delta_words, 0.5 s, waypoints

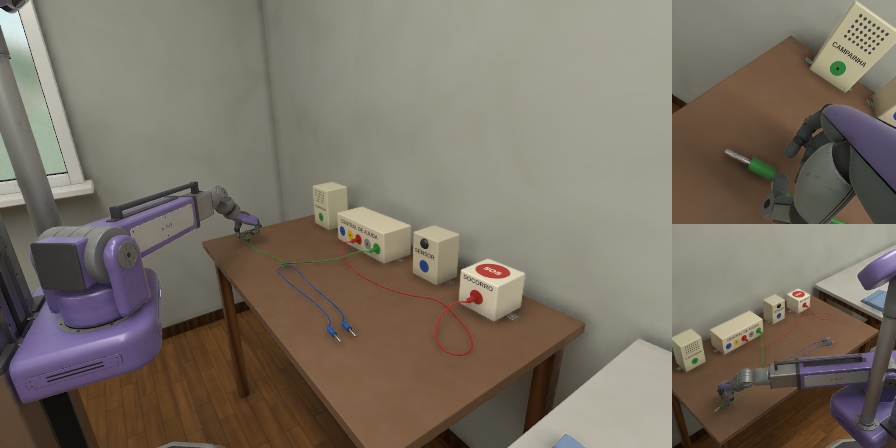R -368 527 1341, -9 99 14, 84 0 55, 7, tips 18 29 104, 18 66 105, 7 37 86, -9 31 79, -18 32 70. Base. Camera 549, -2 34 94, 100 5 0

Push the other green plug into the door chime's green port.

R left 4 down 14 away 6 ccw 3 close 1t500500500i500500500m500500500r500500499l500500500 B500500500
